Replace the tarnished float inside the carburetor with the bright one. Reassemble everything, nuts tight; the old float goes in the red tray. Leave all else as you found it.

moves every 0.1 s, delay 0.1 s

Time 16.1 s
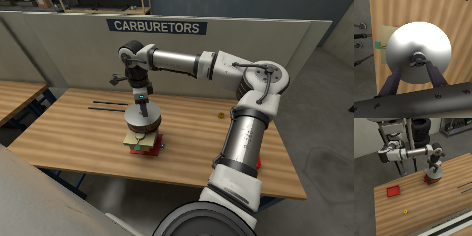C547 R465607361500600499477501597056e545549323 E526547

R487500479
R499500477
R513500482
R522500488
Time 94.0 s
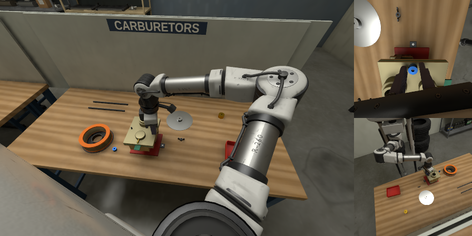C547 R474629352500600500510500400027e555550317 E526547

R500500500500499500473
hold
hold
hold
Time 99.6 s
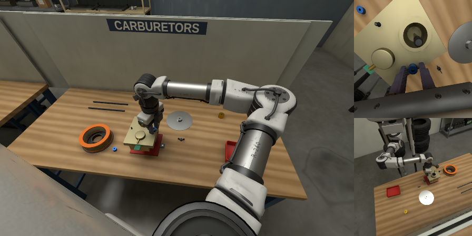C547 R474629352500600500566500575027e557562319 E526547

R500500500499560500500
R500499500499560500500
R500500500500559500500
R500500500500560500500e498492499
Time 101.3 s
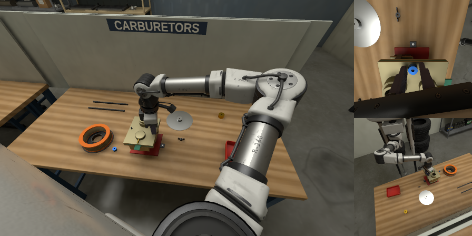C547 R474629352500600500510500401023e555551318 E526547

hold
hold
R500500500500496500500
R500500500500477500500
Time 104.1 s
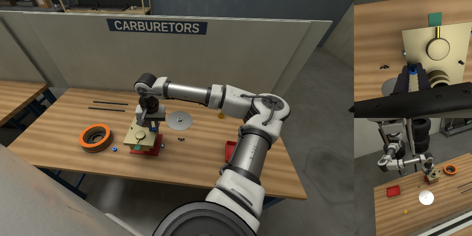C547 R474629352500600499402500480017e558571320 E526547

R501500500501444500510
R501500500501464500500
R501500500501485500500
hold
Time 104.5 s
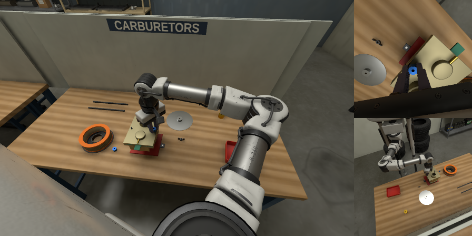C547 R474629352500600500433500426017e558572320 E526547

hold
hold
R499500500500504500500
R500500500499524500500
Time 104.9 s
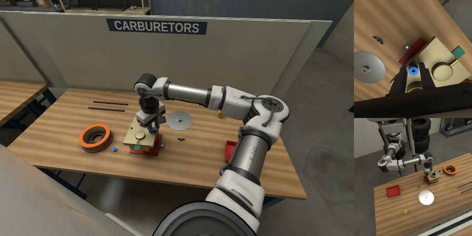C547 R474629352500600500433500426027e558572320 E526547

R500500500499545500500
R500500500500557500500e502499499
R499500500500559500500
R500500500500560500500
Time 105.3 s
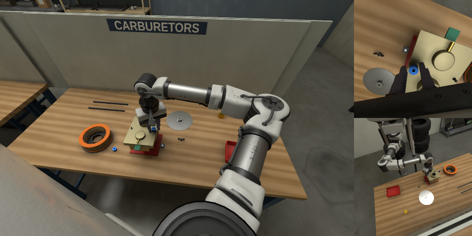C547 R474629352500600500402500478027e558571320 E526547

R500500500499560500500
R500499499499559501500
R500500500500559501500
R500500500500560500500
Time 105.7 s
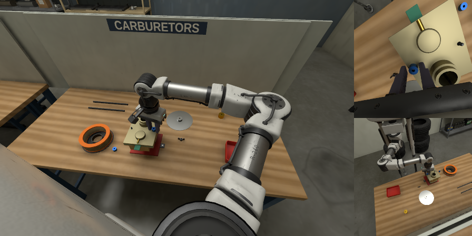C547 R474629352500600500418500558027e558568320 E526547

R500500500499560500500e499496500
R500500500499560500500
R500500500500560500500
R500500500500560500500
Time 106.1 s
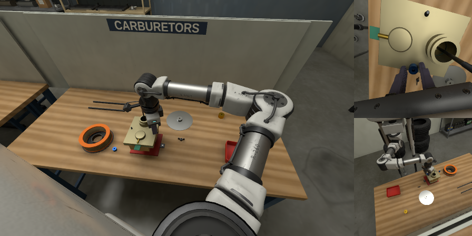C547 R474629352500600500489500599027e558566320 E526547

R500500500500559500500
R500500500499559500500
R500500500499560500500e501495499
R500500500500560500500
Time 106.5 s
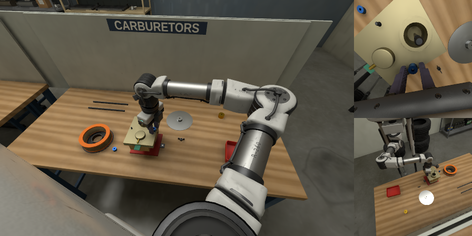C547 R474629352500600500558500582027e557563319 E526547

R500500500500560500500
R500499500500559500500
R500500500499559501500
R500500500499560500500
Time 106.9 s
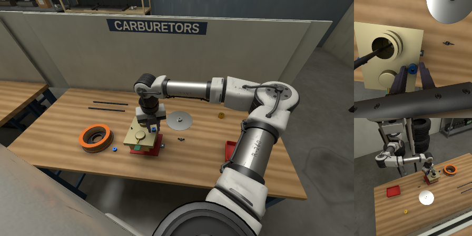C547 R474629352500600500599500512027e557560319 E526547

R500500500500560500500
R499499500500560500500e498491499
R500500500499560500500
R500500501499560501500
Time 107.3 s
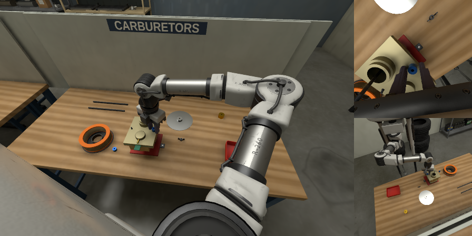C547 R474629352500600500567500426027e556555318 E526547

R500500500500555500500
R500500499500536500500
hold
R500500501500503500500
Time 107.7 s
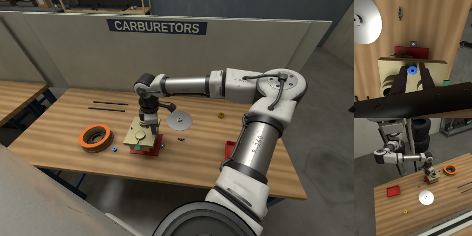C547 R474629352500600500513500401027e555551318 E526547

hold
hold
R500500500500499500473
hold
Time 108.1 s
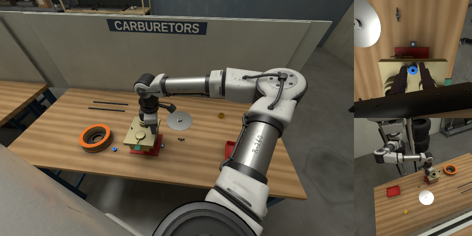C547 R474629352500600500510500401027e555551318 E526547

hold
hold
hold
hold
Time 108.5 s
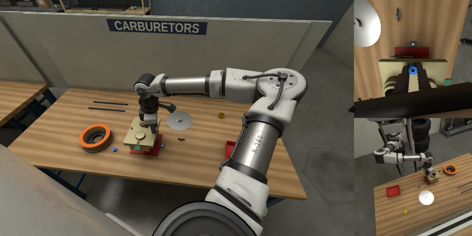C547 R474629352500600500511500401018e555551318 E526547

R500500500500497500500
R500500500500478500500
R500500500500458500500
R500500500500446500500
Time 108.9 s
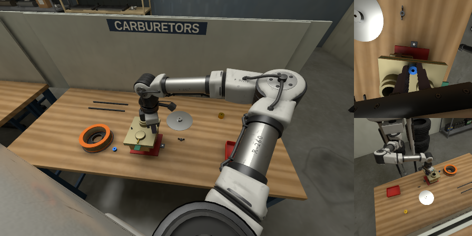C547 R474629352500600500539500408017e555553318 E526547

R500500499501444500500
R500500499501443500500
R500500499501443500500
R500500499500443500500e502514502
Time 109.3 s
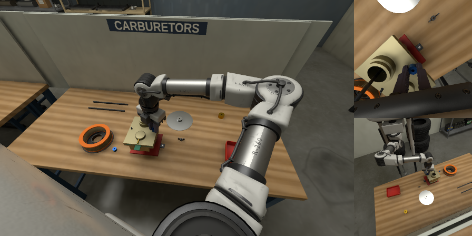C547 R474629352500600500589500454017e556556318 E526547

R500500499501443500500
R500500499501443500500
R501501499501443500500
R501501499500443500500
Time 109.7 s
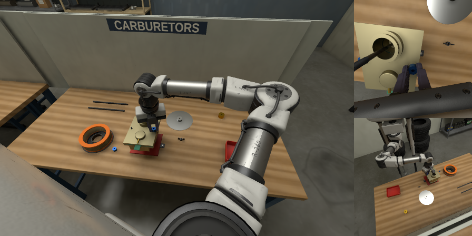C547 R474629352500600500591500540017e557561319 E526547

R501501499500443500500
R501501499500443500500
R501501499501443500500
R501501499501443500500
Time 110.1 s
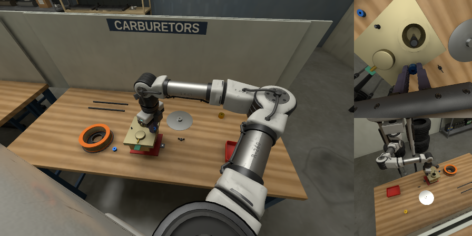C547 R474629352499600500535500594017e558565319 E526547

R501501499501443499500
R501501499501444499500
R501501500501444499500
R501501500500443500500
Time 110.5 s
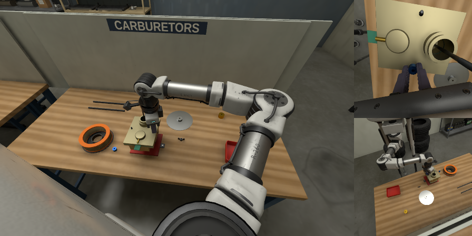C547 R474629352500600500467500594017e558566320 E526547

R501501500501443500500
R501501500501443500500
R501501500501443500500
R501501500501443500500
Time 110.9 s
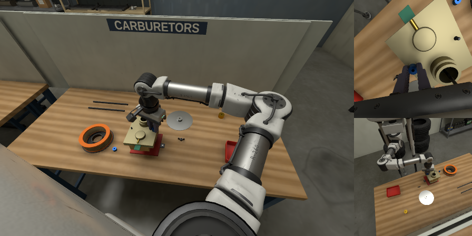C547 R474629352500600500405500533017e558569320 E526547

R501501500501447500500
R501499500500465500500e501505500
R501498500
R500497500
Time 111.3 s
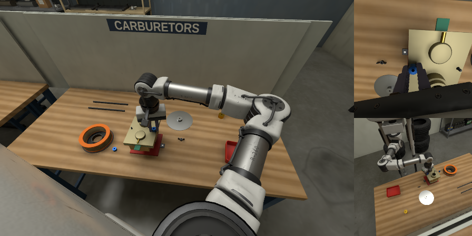C547 R474628352499600499402499482017e558571320 E526547

hold
hold
hold
R500490500
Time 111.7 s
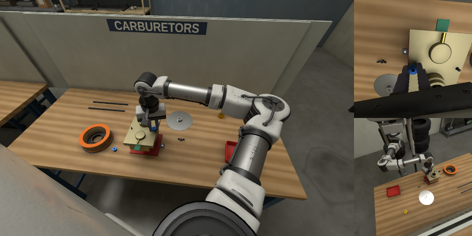C547 R474628352499600499402499483017e558571320 E526547

R502478499500501500500
R509467495500504500500
R518466490500506500500
R529487484500507500500
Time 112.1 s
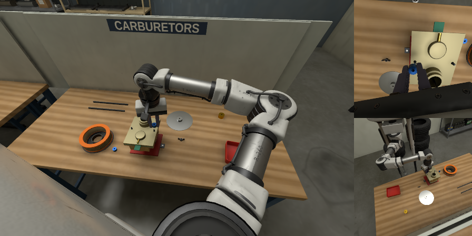C547 R478617350499600500401499487017e561565317 E526547

R537515480500508499500
R538536479500508499500
R535543482500508500500
R529547485500508500500
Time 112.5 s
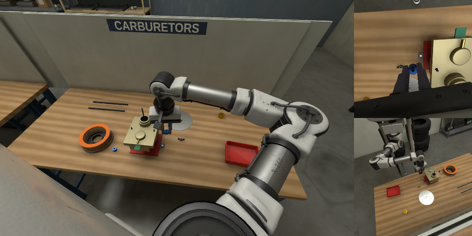C547 R490625343500600500400500497017e571568308 E526547

R524551487500508500500e519528478
R517554491500508500500
R511554495500508500500
R505546497500506500500
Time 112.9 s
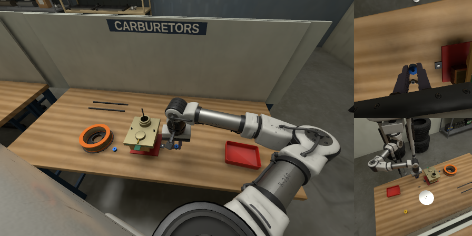C547 R499649338500600500400500510017e580582298 E526547

R502535499500504500500
R501523500
R500514500
R500507500
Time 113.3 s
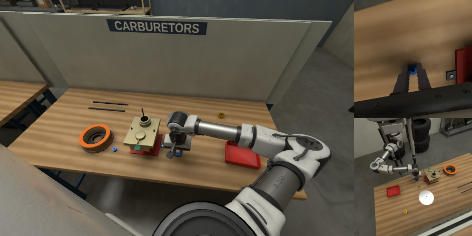C547 R500660337499600500401499513017e579587298 E526547

R500503500500500500513
R500503500
hold
hold
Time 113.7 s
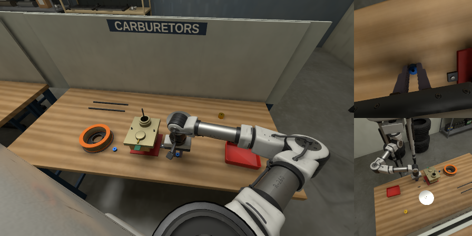C547 R500660337500600500401500513017e579587298 E526547

hold
hold
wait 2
R501490500500501500500e501497499
R501477500500503500500e501492499
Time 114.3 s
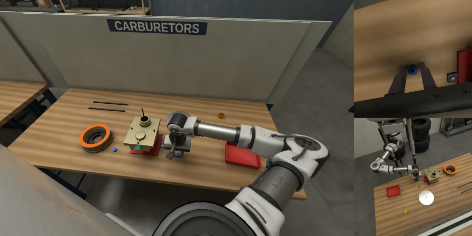C547 R500660337500600500401500513030e579587298 E526547

R500464500500509500500e502486499
R499459500500514500528
R499457500500518500500
R499455501500519500500
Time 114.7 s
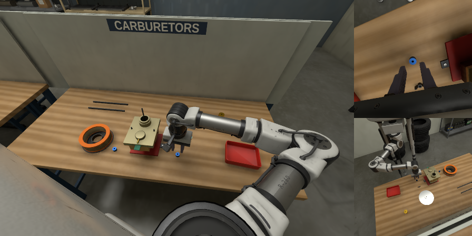C547 R500646337500600500404500527030e580582298 E526547

R498455502499519500500
R496455502499519500500
R492456505500519500500
R489458507500519500500
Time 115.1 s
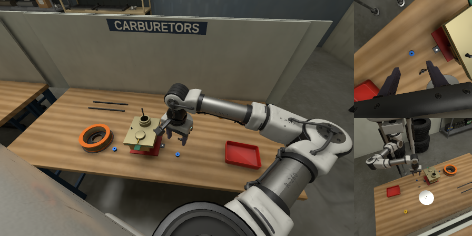C547 R499627338500600500415500552058e579572298 E526547

R486460510500519500500
R483461512499519500500
R479463515500519500500
R476466517500519501500
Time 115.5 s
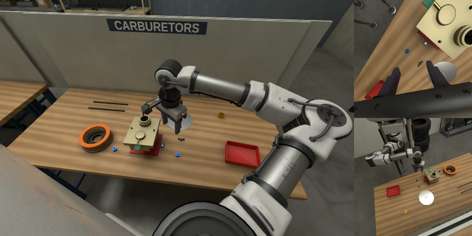C547 R491609344500600500435500576058e572559305 E526547

R473469518500519501500
R472471520500519500500e471482521
R470475521500519500500e468483521
R468480522500519500500
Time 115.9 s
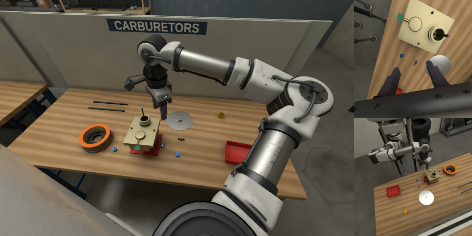C547 R482598351500600500454500589058e564553311 E526547

R466486524500519500500
R466495524500519500500
R469511522500519501500
R475526518500519501500
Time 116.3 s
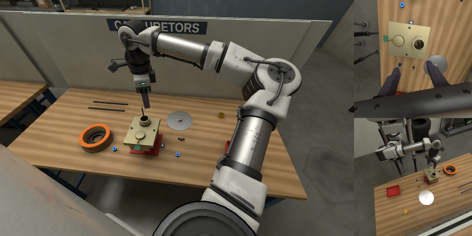C547 R467595361500600499484501599058e546547321 E526547

R485537512500518500500
R492540506501518500500
R497536502501514500500
R499527501500509500500
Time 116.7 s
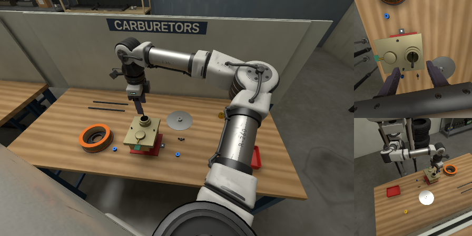C547 R463608364500600500506500600058e543550324 E526547

R500515501
R500506500
hold
hold
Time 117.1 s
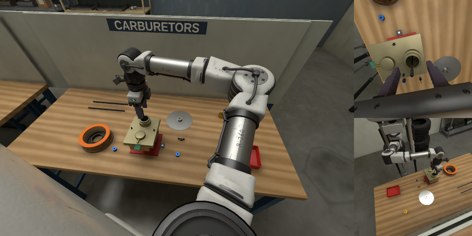C547 R463614365500600499511501599058e543553325 E526547

R500509499
R500517499500501500500
R500522499
R500520500
R500516500
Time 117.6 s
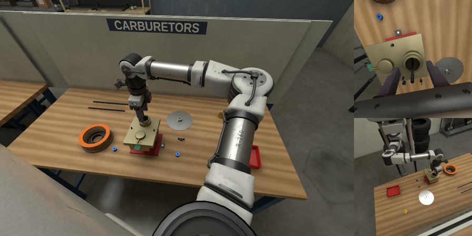C547 R463619364500600499512500599058e543556326 E526547

R500511501
R500507500
R500504500
R500502500
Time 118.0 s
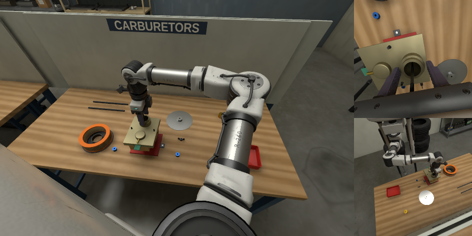C547 R463624364500600499512501599058e543558327 E526547

hold
R500500500501500500460
R500500500501500500460
R501500500500500500460
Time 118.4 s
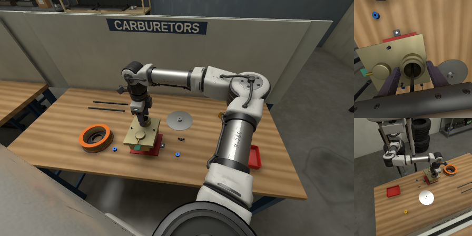C547 R462625364500600500512500599058e543558327 E526547

R500500500500500500460
R500500500500500500490
R500500500500500500490
R500500500500500500490
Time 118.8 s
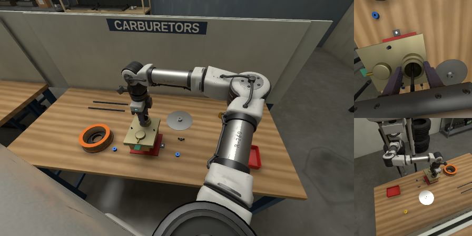C547 R463625364500600500512500599047e543558326 E526547

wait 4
R500487500
R500473500
R500462500
R500458500
R500458499
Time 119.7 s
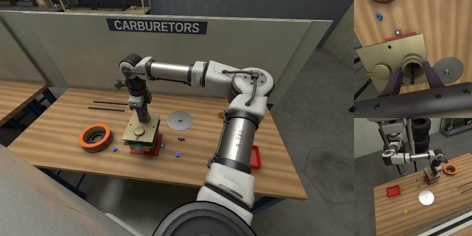C547 R463617364500600500512500599047e543554325 E526547

R500458499
R500458499
R503458499
R515462495
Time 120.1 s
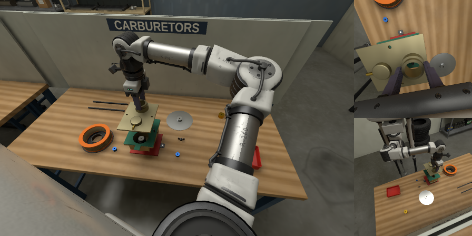C547 R463600364500600500512499599047e542547323 E526547

R530469491
R543487488
R549506486
R551518486
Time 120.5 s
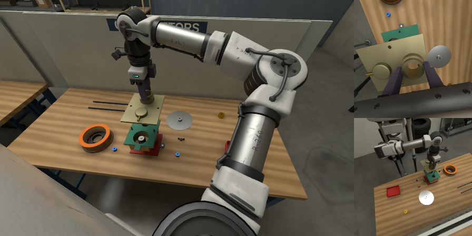C547 R476589361500600501512499599047e555543314 E526547

R551521486
R551521486
R550522485
R549524486
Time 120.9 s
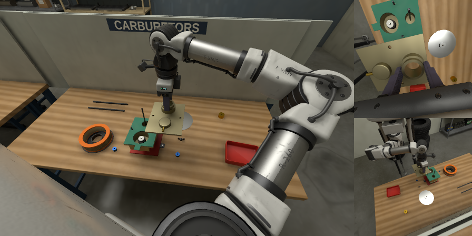C547 R496598354500600501512499599047e571549301 E526547

R548526486
R545531487
R542535488
R537540490
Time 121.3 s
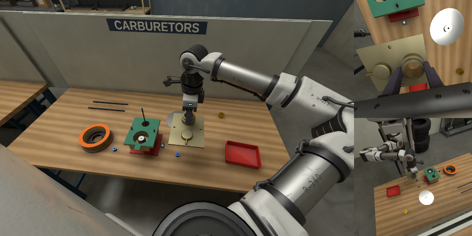C547 R515610349500600501512499599047e584557287 E526547

R532544491
R526548493
R520551494
R514552496
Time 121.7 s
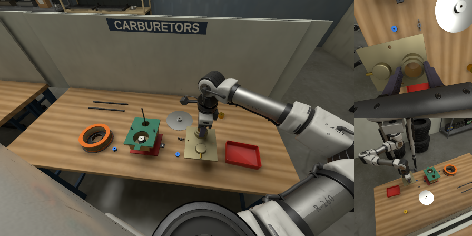C547 R526626345500600501512499599047e588565280 E526547

R509552497
R505543498
R502532499
R501519500
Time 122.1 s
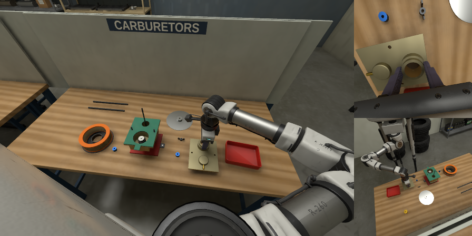C547 R530648344500600500512500599047e590577278 E526547

R500512500
R500506500
R499504500500500500511
Re499505501
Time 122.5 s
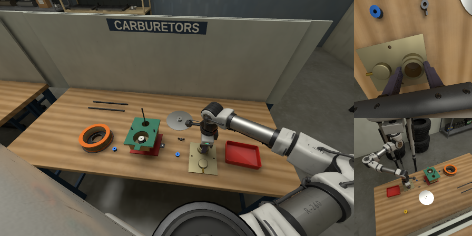C547 R531653344500600500512500599047e590578278 E526547

hold
hold
R500502499
hold
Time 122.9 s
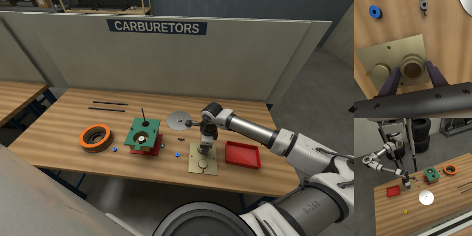C547 R531654344500600500512500599057e590580279 E526547

hold
hold
hold
R500488500
